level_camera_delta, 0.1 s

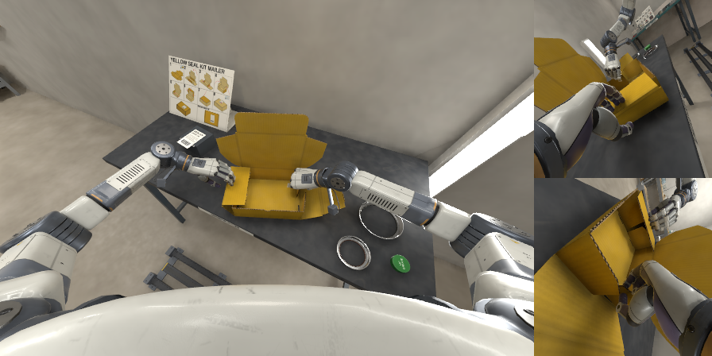R 126 603 404, 3 89 46, -100 -1 7, 0, tips 17 37 105, 19 51 107, 7 46 62, -10 43 56, -22 42 51. L -172 566 388, 41 91 -1, -91 41 7, 47, tips 16 -26 124, 20 -87 125, 4 -89 124, -13 -79 121, -27 -82 109. Base. Head 0 54. Camera 648, 0 80 59, 100 0 0

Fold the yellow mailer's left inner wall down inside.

R501512500498500499500t503520488i504483487m500500501r500500500l500500500 L498513502498500504499t500500500i499502499m500500500r501510499l500500500 B500500500 E501500
